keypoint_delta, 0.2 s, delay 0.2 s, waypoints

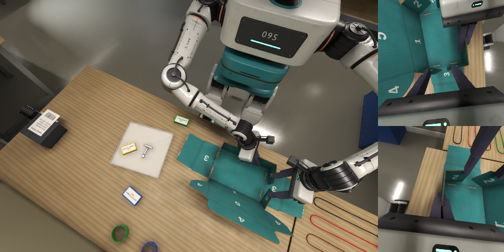R 334 790 191, 50 83 -25, -43 -2 -90, 3. L 353 712 83, -17 98 2, 44 6 90, 68. Base. Camera 809, 3 91 42, 100 -3 0

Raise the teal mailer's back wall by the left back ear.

R499506498507500516491501485 L499521496507495516502505509 B500500500
